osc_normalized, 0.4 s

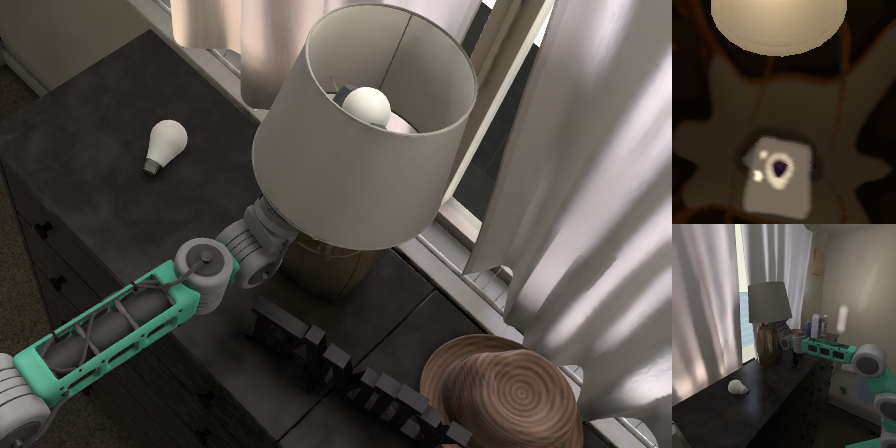R 478 -527 395, 34 -46 82, 89 43 -13, 58. Camera -160 -346 1271, 48 -15 -87, -2 -99 16

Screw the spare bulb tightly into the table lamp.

[-0.004, -0.013, 0.000, 0.003, 0.000, 0.657, -0.33]
